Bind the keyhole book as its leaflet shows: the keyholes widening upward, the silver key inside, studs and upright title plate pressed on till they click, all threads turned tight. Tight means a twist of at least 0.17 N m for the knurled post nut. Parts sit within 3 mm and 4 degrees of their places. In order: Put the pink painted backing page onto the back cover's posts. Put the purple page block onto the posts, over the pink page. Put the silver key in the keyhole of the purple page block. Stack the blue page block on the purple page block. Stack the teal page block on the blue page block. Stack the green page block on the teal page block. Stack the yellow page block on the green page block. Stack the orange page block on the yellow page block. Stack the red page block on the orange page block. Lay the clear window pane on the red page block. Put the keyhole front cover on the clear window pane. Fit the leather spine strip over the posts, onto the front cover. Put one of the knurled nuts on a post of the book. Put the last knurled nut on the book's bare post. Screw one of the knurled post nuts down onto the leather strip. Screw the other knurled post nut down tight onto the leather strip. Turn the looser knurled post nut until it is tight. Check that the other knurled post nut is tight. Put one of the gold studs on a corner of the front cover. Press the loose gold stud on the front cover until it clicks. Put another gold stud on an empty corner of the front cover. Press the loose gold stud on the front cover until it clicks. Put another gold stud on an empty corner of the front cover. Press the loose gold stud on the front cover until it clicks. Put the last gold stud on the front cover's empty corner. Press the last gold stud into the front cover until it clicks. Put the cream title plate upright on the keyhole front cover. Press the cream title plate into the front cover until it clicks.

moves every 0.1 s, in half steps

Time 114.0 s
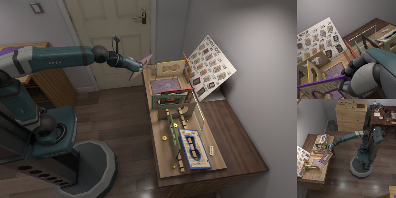C550 R483624413526554580580534451000t515538624i523553626m507553625e366580345

B490500501
hold
hold
hold
hold
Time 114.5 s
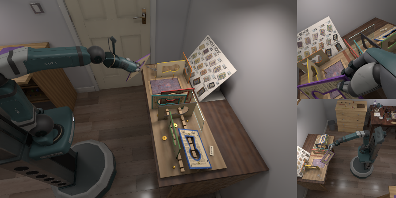C550 R481624413526554580580534451000t515538624i523553626m507553625e364580344

hold
R500500500 B500500502
B500500510
B500500523
B500500538
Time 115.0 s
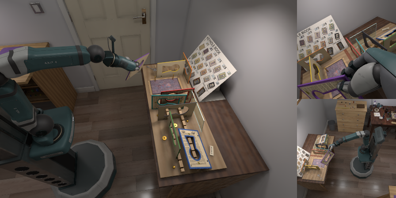C550 R479625417523554581582534453000t515538624i523553626m507553625e364580345

R498498501 B500500552
R498498501 B500500562
B500500569
R500500502 B500500573
R500500502500500500500 B500500574
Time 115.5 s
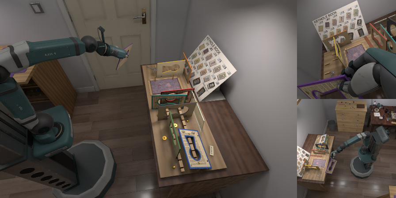C550 R457624445504554584590534473000t515538624i523553626m507553625e362580349

B500500572
B500500566
B500500558
B500500547
B500500534
